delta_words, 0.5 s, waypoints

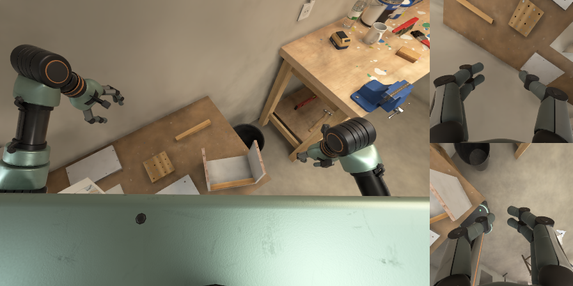R 335 589 208, 14 98 10, 98 -13 -14, 21, tips 0 -20 145, 12 18 147, -12 18 147. L -351 496 355, 2 97 23, -51 21 -84, 60, tips 0 39 145, 12 -38 146, -12 -38 146. Base. Camera 881, 0 91 42, 100 0 0

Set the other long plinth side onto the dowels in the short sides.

R down 55 tipaway 0 close 1t500500500i500500500m500499500 L right 1 down 56 open 1t500500500i500500500m500500500
